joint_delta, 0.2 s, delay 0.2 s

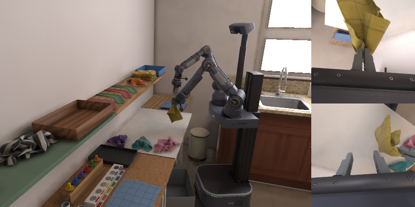R joints -1 22 7 102 -25 52 7, 478 -198 1066, 14 6 -99, -23 97 2, 45. L joints -33 53 -30 100 82 54 -135, 490 -70 999, 8 -80 -60, 99 10 0, 3. Torso joints 591. Base. Camera 808 1821 1670, -7 -94 -33, -100 7 1

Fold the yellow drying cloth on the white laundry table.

R583452531559525427290500 L383478395446306507695502 B500500500
